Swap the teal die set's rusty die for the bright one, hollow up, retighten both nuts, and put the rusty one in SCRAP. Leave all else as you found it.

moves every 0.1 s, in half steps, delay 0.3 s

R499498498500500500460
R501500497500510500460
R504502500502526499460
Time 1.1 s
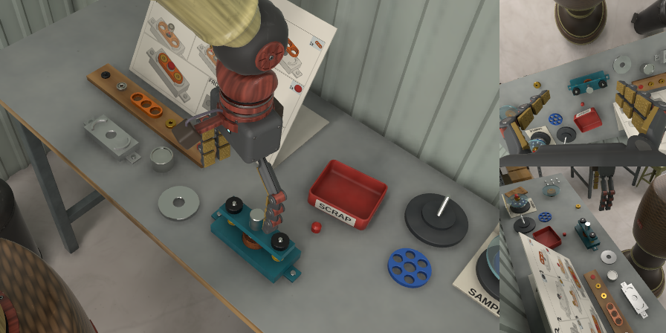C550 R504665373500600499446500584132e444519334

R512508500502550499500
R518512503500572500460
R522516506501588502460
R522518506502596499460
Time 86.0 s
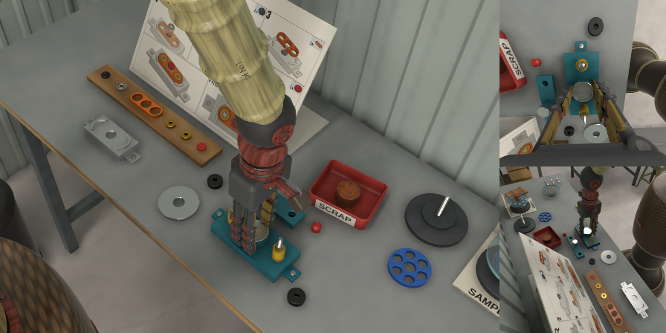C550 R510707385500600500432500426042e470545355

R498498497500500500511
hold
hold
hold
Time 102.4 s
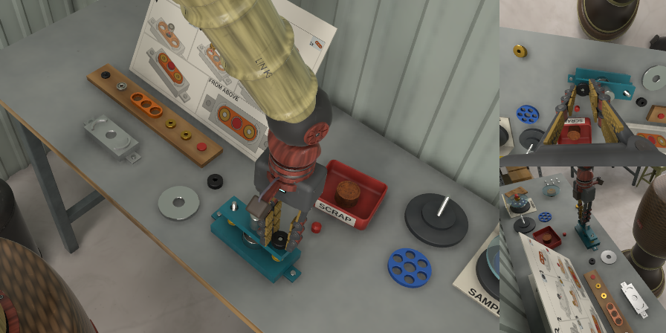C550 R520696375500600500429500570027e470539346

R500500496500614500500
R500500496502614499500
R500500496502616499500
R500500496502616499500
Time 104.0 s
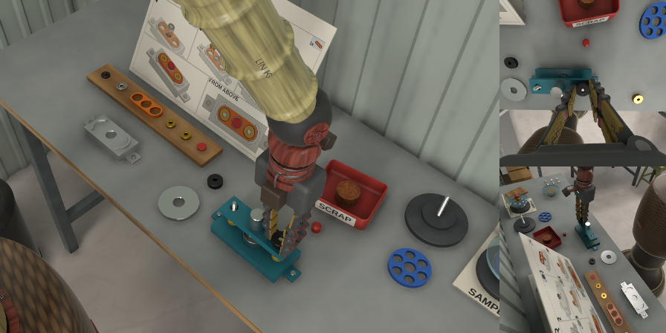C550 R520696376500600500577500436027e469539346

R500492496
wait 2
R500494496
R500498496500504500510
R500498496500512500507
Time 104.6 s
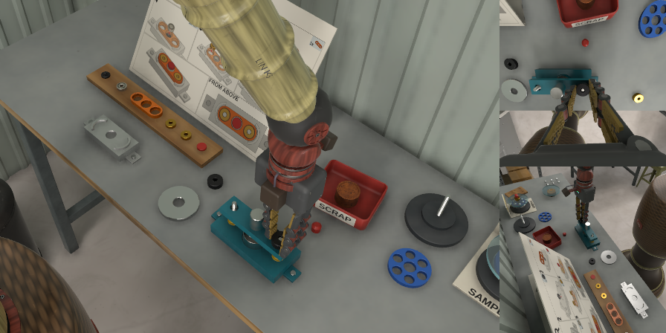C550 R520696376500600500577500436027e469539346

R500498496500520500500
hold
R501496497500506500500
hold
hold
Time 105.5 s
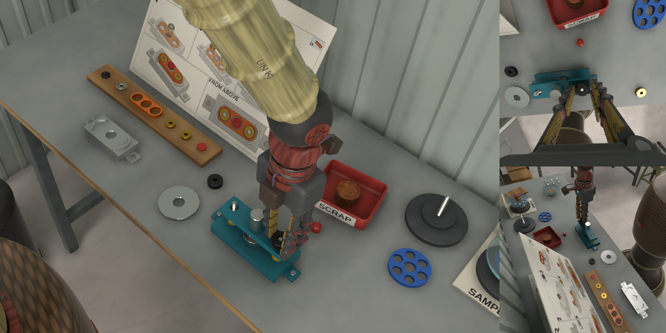C550 R521696375500600500569500428034e470539346

R499498498500382500500
R499496498500380500500
R499496498500380500500
R498496497500382500500
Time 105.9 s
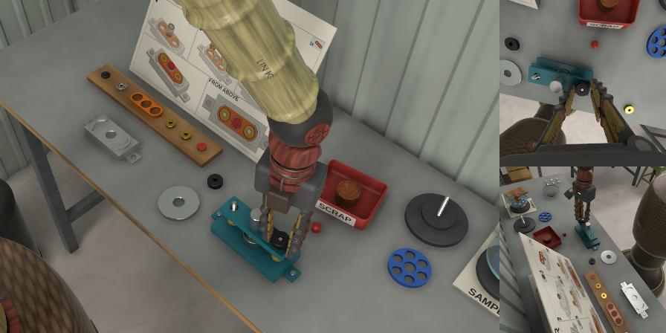C550 R521696375500600500598500479034e470539346

R498498497500382500500
R499498498500382500500
R499498498500380500500
R499496498500380500500
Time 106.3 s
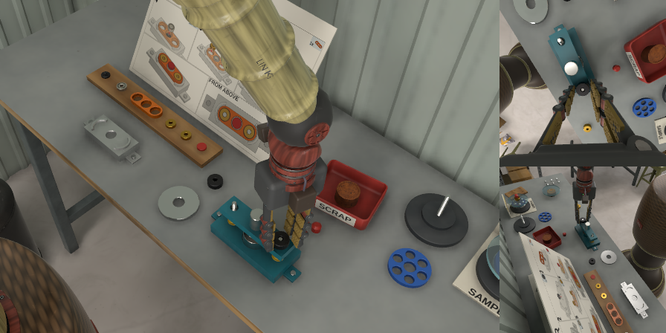C550 R520696375500600500577500563034e470539346

R499496498500382500500
R499496498500382500500
R501498497500382500500
R501498497500380500500
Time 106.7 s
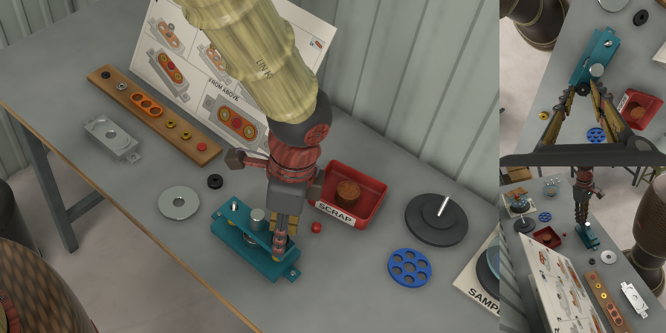C550 R520696375500600500488500599034e470539346

R499496498499380498500
R499496498499382498500
R498496497500382500500
R498498497500380500500
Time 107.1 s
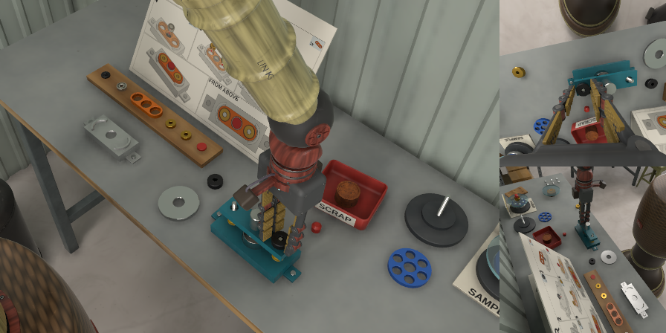C550 R521696375500600500421500561034e470539346

R499498498500380500500
R499498498500382500489
R499496498500382500500
R499496498499390498500
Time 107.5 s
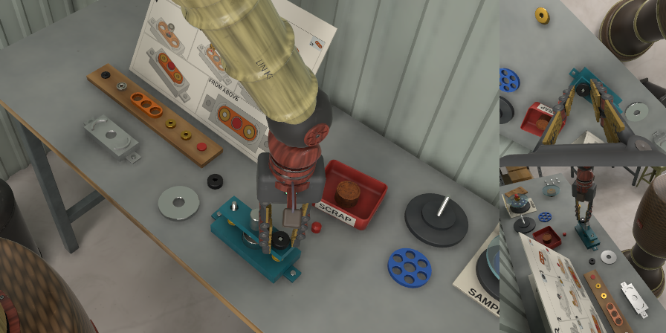C550 R520696375500600500403500476034e470539346

R499496498499438498500
R499498498500496500500
R498498497501552502500
R498498497501594502500
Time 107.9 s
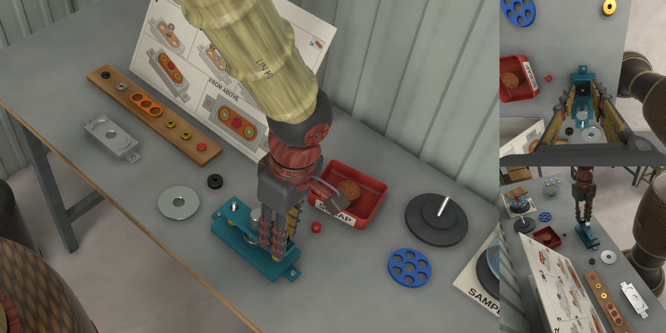C550 R521696375501600500442500418029e469539346

R499498498500612500493
R499498498500616500504
R499498498500616500500
R499498498502616499500
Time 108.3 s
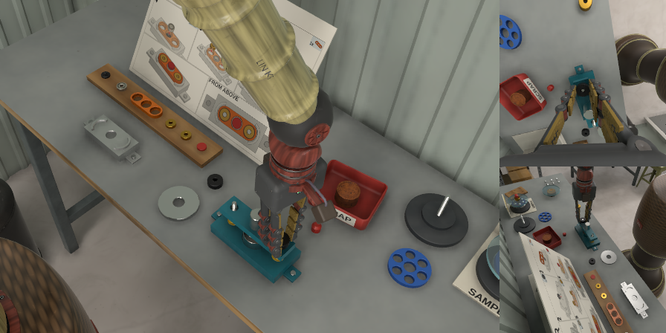C550 R521696375500600500407500464028e469539346

R499498498502614499500
R501498497502614499500
R501498497502616499500
R501498497502616499500
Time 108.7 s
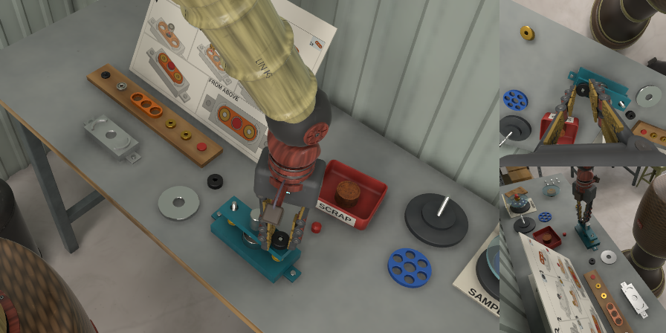C550 R520696375500600500418501557028e469539346

R501498497503616501500
R501498497503616501500
R501498497500614500500
R501498497500614500500
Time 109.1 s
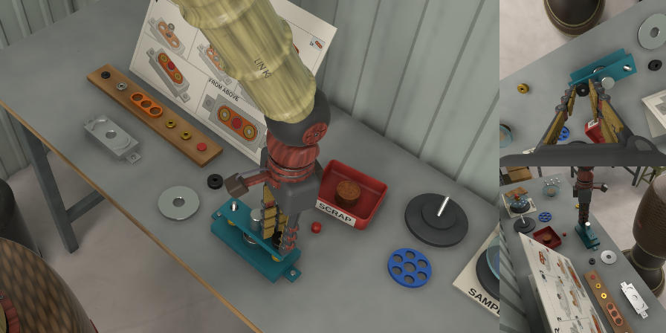C550 R520696375500600500480500598028e469539346

R502498496502616499500
R502498496502616499500
R502498496500616500500
R501498495500614500500
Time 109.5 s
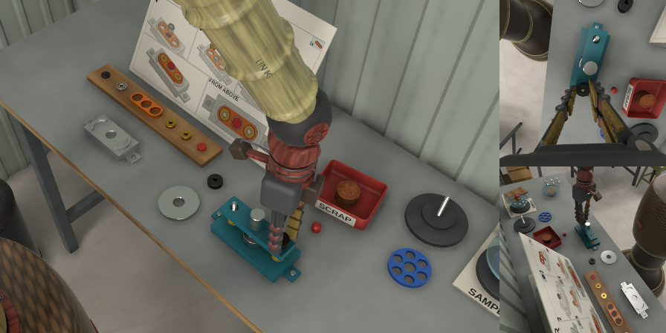C550 R520696376500600500562500578028e470539346

R501498495499614498500
R500498496499616498500
R500498496500616500500
R500498496500608500510
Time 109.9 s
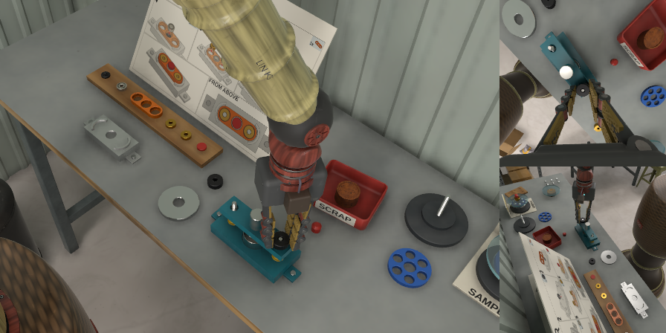C550 R520696376500600500600500503028e470539346

R500498496500578500506
R500498496499544498500
R500498496499518498500
R499496498500504500500
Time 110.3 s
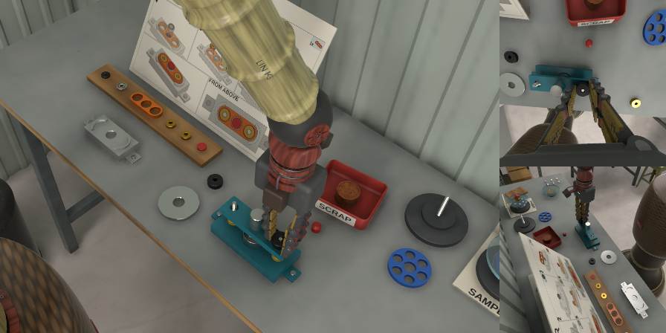C550 R520696376500600500575500434028e470539346

hold
hold
hold
hold
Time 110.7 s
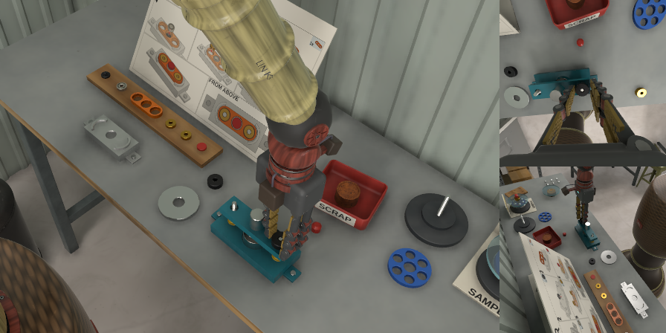C550 R521696375500600500569500428034e470539346

R499498498500450500500
R499496498500400500500
R499496498500382500500
R498496497500382500500
R498498497500382500500
R499496498500382500500
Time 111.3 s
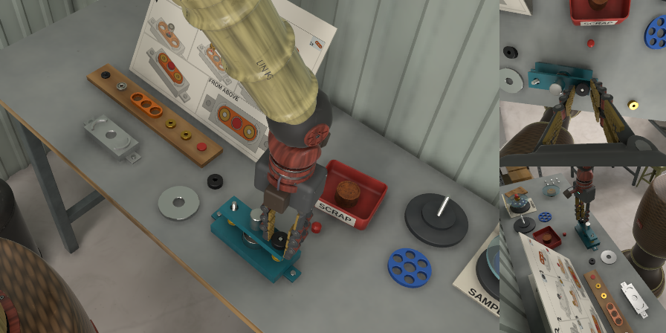C550 R521696376500600500595500468034e470539346

R499496498500380500500
R501496497500380500500
R501498497500382500500
R499498498499382498500
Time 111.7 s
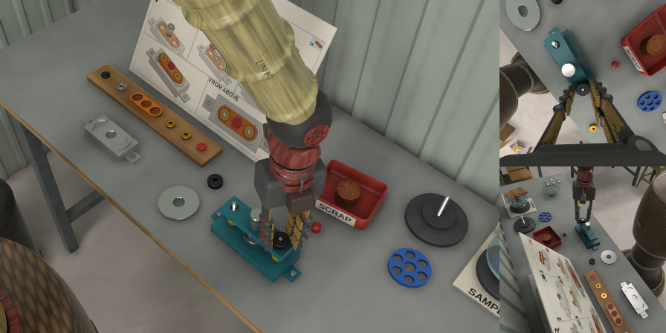C550 R520696375500600500584500554034e470539346

R499498498499380498500
R499496498500380500500
R499496498500382500500
R499498498500382500500
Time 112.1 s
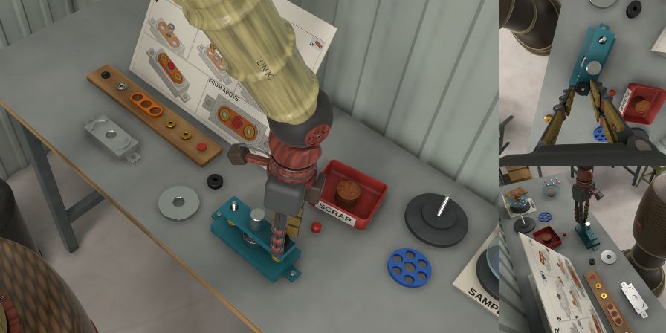C550 R521696375501600500510500599034e469539346

R498498497500380500500
R498496497500380500500
R499496498499382498500
R499498498499382498500
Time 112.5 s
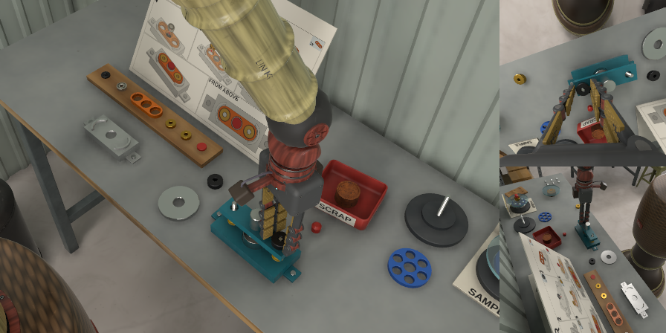C550 R520696375500600500428500570034e470539346

R499498498500382500500
R499496498500382500489
R501496497499380498500
R499498498499390498500
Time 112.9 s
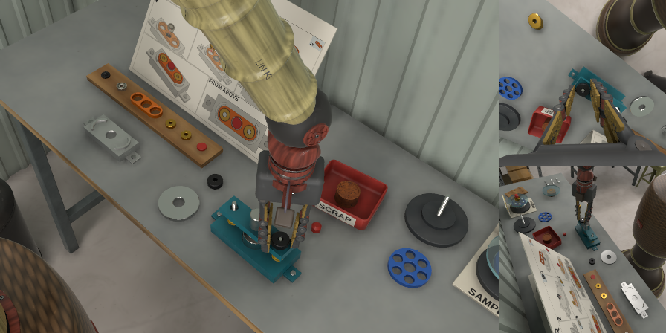C550 R520696375500600500403500477034e470539346

R499498498500438500500
R499496498500494500500
R498496497500552500500
R498496497500596500500
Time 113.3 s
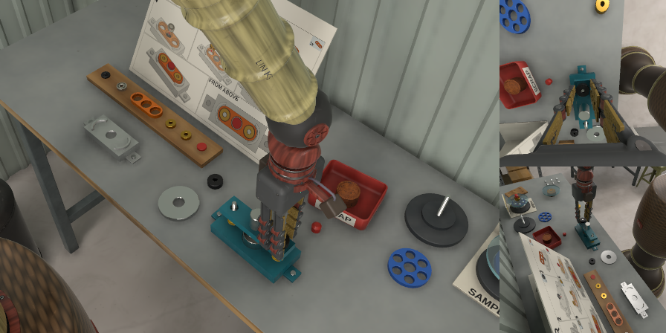C550 R521696375501600500441500419029e470539346

R498496497500614500493
R499496498501616502504
R499496498503614501500
R499496498502614499500
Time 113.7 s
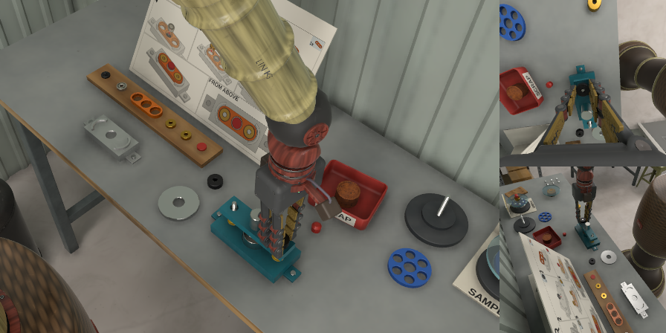C550 R520696375501600499411500454028e469539346

R501496497500616500500
R501496497500616500500
R501496497502616499500
R501496497502614499500
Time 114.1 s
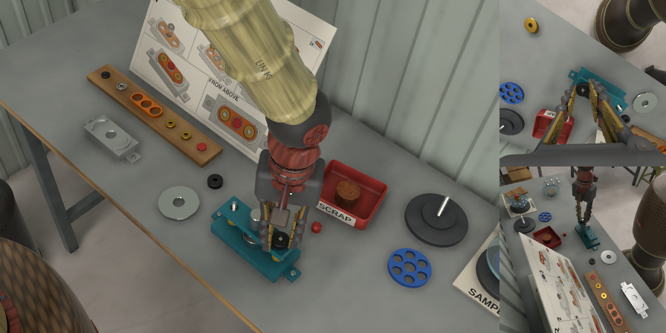C550 R520696375500600500412500548028e470539346

R501496497502614499500
R501496497502616499500
R501496497502616499500
R501496497502616499500
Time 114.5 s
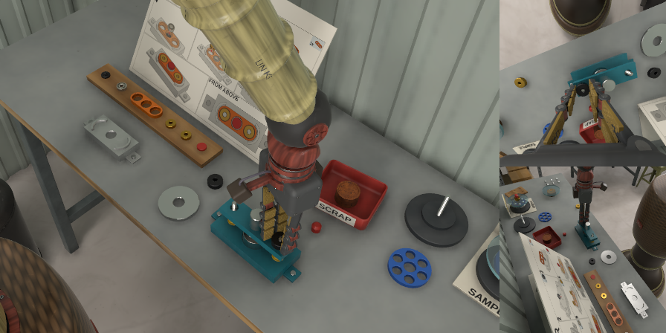C550 R520696375500600500469501595028e469539346

R501496497502616499500
R501498497502614499500
R502498496502614499500
R501498495502616499500
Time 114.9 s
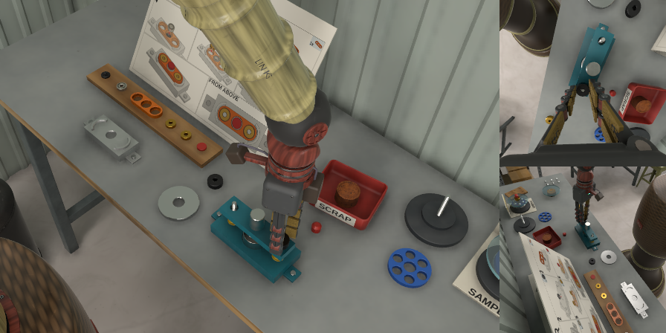C550 R520696376500600499562500578028e469539346

R501498495502616499500
R500498496500614500500
R500498496500614500500
R500498496500610500510
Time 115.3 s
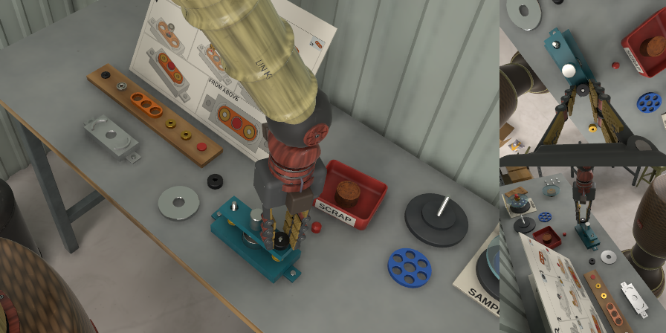C550 R520696376500600500599500514028e470540346

R500498496500578500506
R500496496500542500500
R500496496500518500500
R499498498500506500500
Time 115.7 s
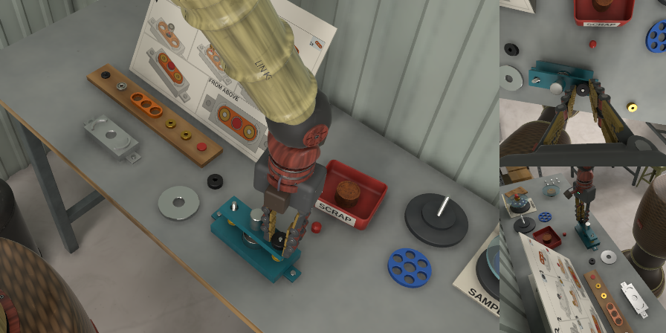C550 R520696376500600500575500434027e470540346

R499498498
hold
hold
hold
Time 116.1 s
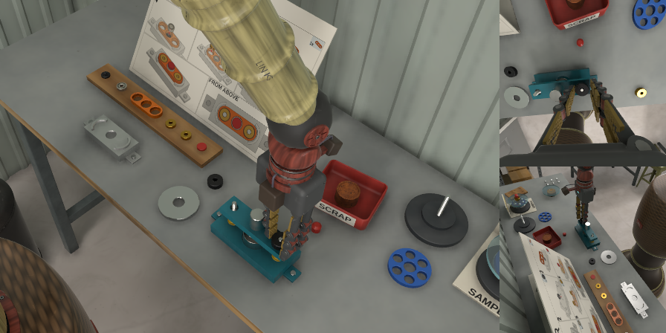C550 R521696375500600500569500428034e470540346

R499496498500450500500
R499496498500400500500
R499496498500382500500
R499496498500382500500
R499496498499382498500
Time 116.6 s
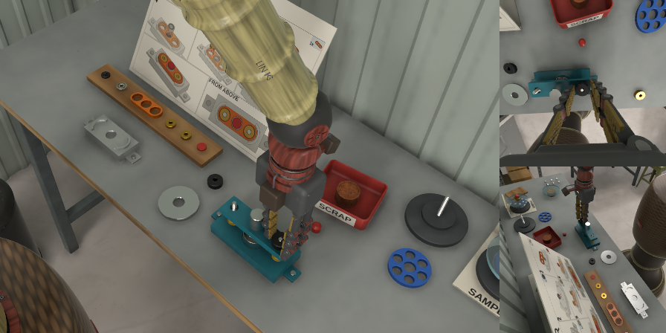C550 R521696375500600500585500448034e470539346

R499496498499380498500
R498498497500380500500
R498498497500382500500
R499498498498382501500
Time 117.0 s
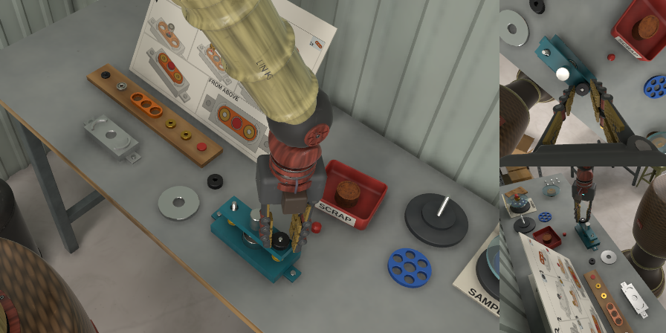C550 R521696376501600500594499534034e469539346

R499496498498380501500
R499496498500380500500
R501496497500382500500
R499498498500382500500
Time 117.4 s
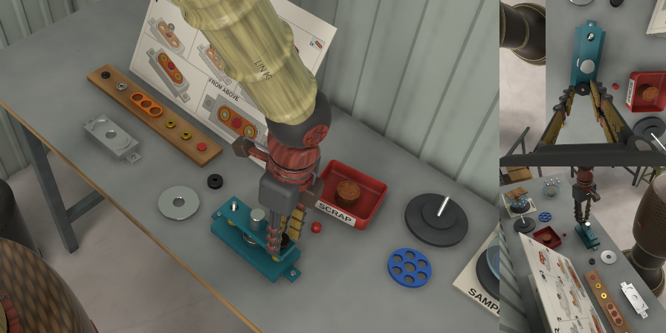C550 R520696375500600499521500598034e470539346

R499498498500380500500
R498498497500380500500
R499496498500382500500
R499496498499382498500
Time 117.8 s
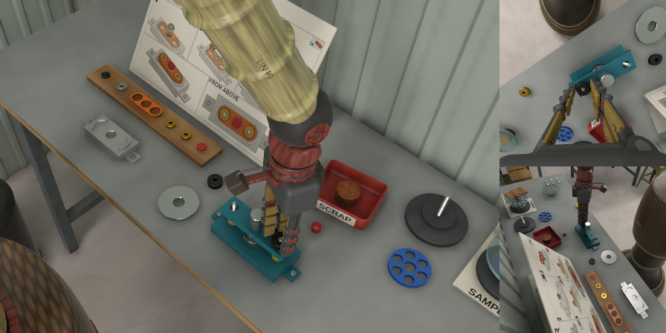C550 R520696375500600500446500584034e470540346

R499496498499382498500
R499498498500380500500
R501498497500380500489
R501498497500382500500
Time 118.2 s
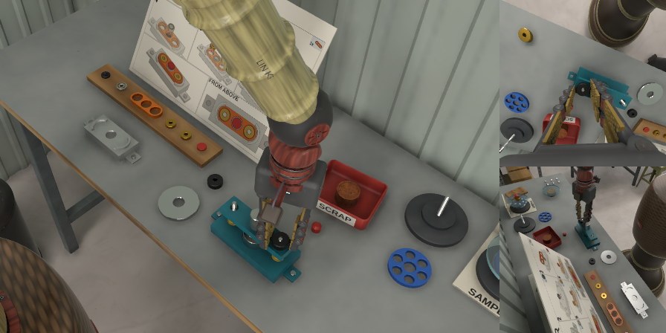C550 R520696375500600499400500499034e469539346

R499496498500392500500
R499496498500438500500
R499496498500494500500
R498496497500552500500
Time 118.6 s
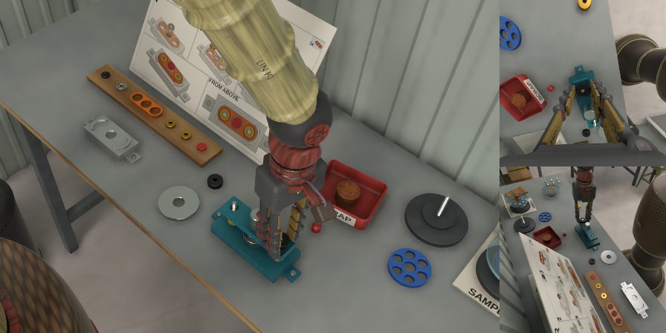C550 R521696375500600500429500429033e470539346

R498498497500596500500
R499498498502612499493
R499498498502614499500
R499498498500616500504
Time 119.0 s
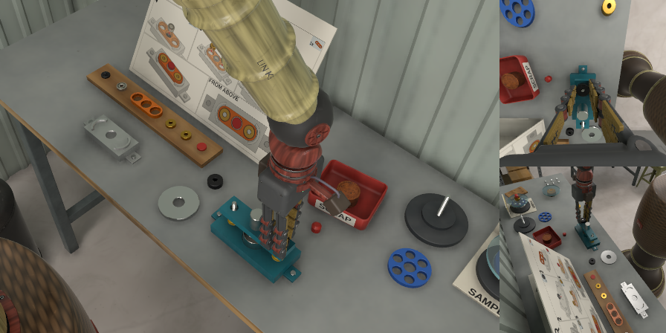C550 R521696375500600500423500436028e470539346

R499498498500616500500
R499498498502616499500
R502498499502616499500
R502498499502614499500
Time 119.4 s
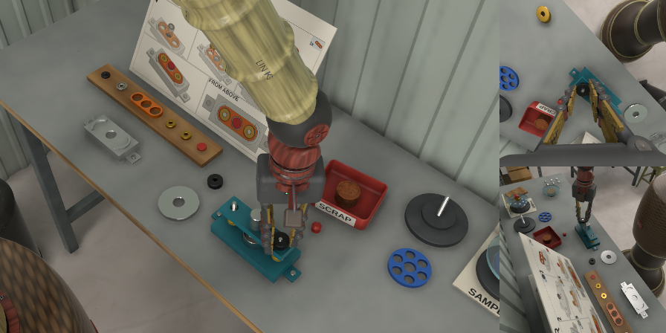C550 R520696375500600499404500528028e470540346

R502498499502614499500
R502498499502616499500
R502498496502616499500
R502498496502614499500
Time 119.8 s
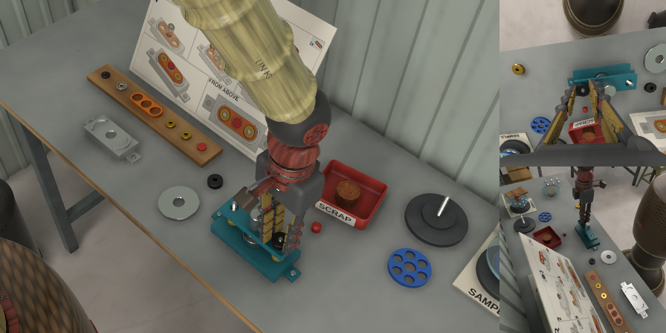C550 R520696375500600499450501586028e470540346

R502498496502614499500
R502498496502616499500
R502498496502616499500
R501498495502616499500
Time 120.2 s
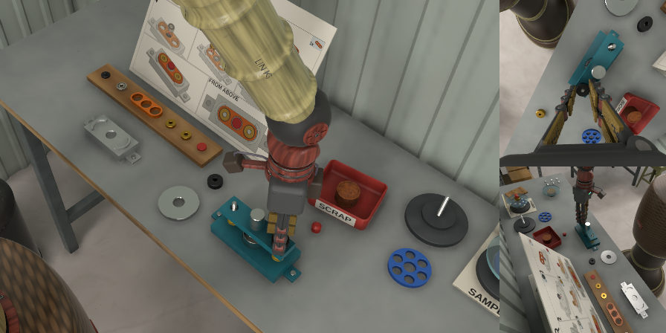C550 R520696376500600499533501594028e470540346

R501498495499616498500
R501498495499616498500
R501498495500614500500
R501498495500614500500
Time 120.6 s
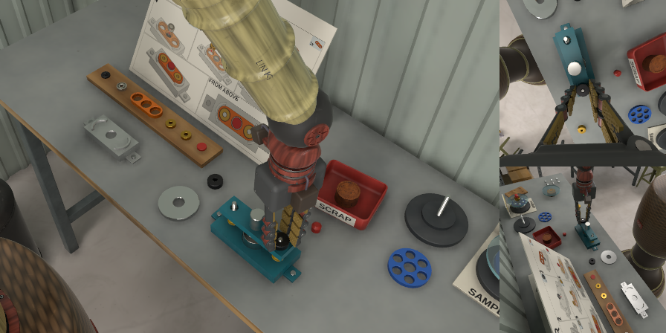C550 R520696376500600500594500535028e470540346

R499498494500610500510
R499498494499578498506
R499496494499542498500
R500498496498518501500
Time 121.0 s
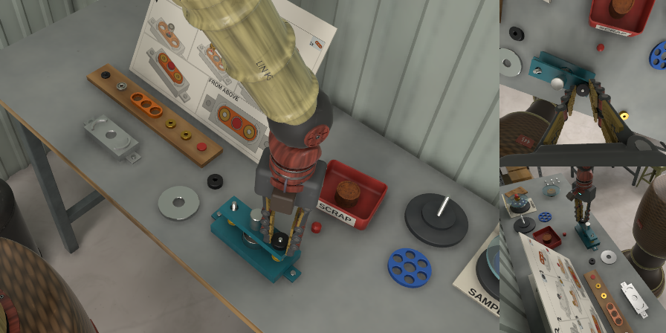C550 R521696376500600501582500443028e470540346

R499498498
R499498498500500500500
R499496498
hold
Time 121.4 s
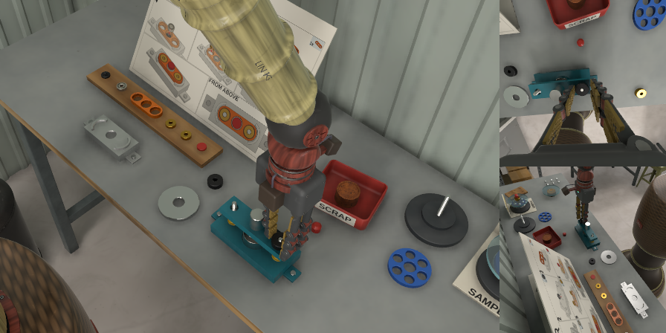C550 R521696375500600500569500428034e470540346

hold
hold
R499496498500450500500
R499496498500400500500
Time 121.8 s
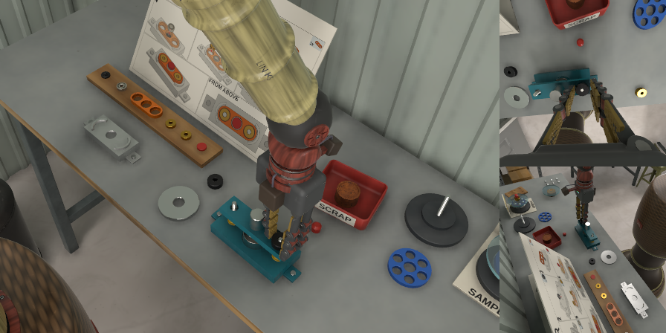C550 R520696375500600500569500428034e470540346

R499496498500384500500
R499496498500382500500
R499496498500382500500
R499496498500382500500
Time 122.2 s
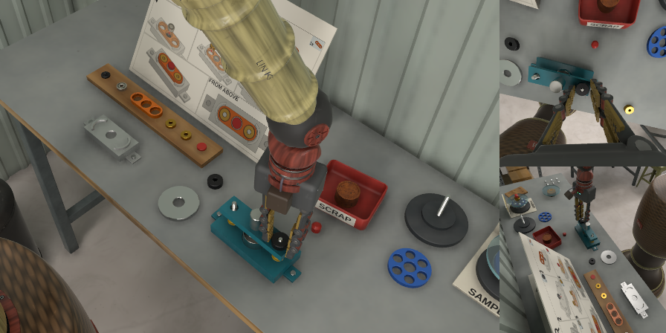C550 R520696375500600500598500478034e470539346

R499496498500382500500
R501498497500382500500
R500498496500382500500
R498498497500382500500
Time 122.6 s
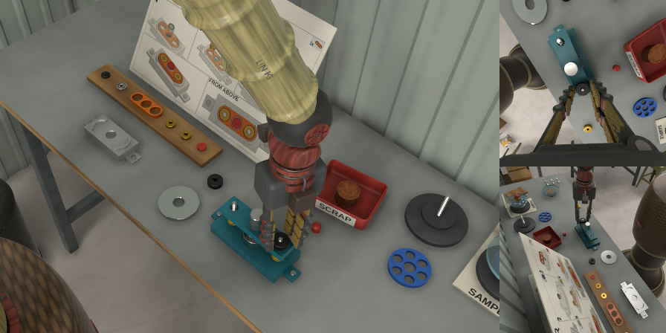C550 R520696376500600500578500562034e470539346

R499496498499382498500
R499496498499382498500
R499496498500382500500
R499498498500382500500
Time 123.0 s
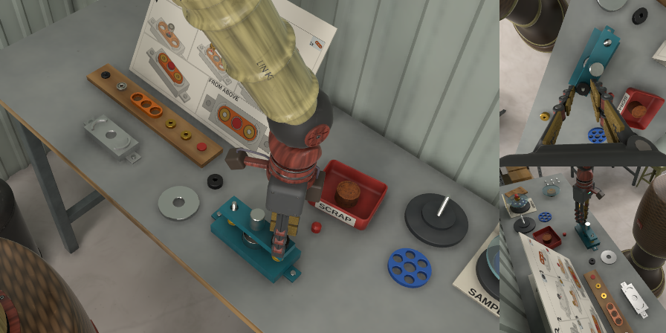C550 R521696375500600500501500600034e469539346

R499498498500382500500
R499498498500382500500
R499496498500382500500
R499496498499382498500
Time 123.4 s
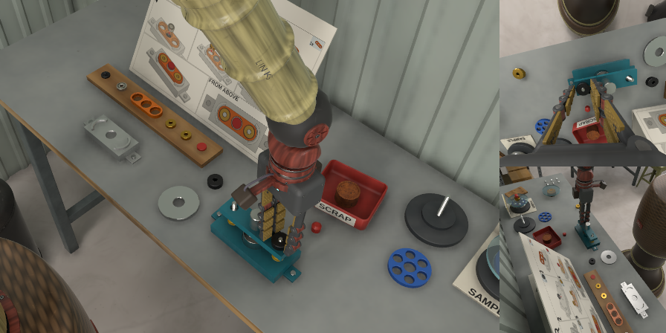C550 R520696375500600500416500554034e470539346

R499496498499382498500
R498498497500382500500
R499498498500382500500
R501498497500382500500
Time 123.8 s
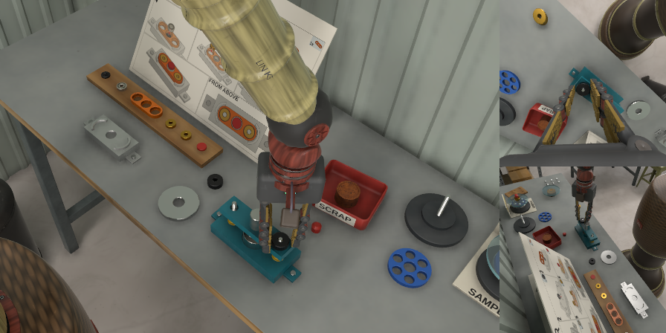C550 R520696375500600500405500469034e469539346

R499496498499380498500
R499496498499382498500
R499496498500382500500
R499498498500390500484
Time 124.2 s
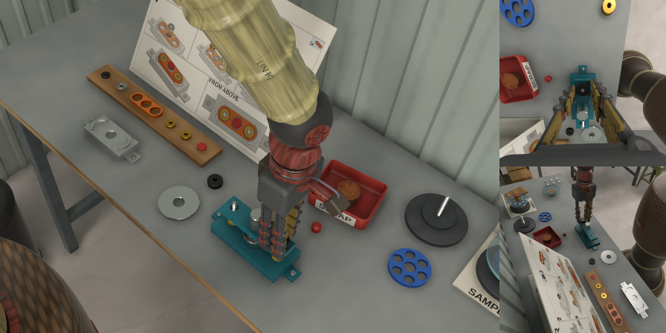C550 R521696375500600500465500406034e470539346

R499498498500432500500
R498496497500476500500
hold
hold
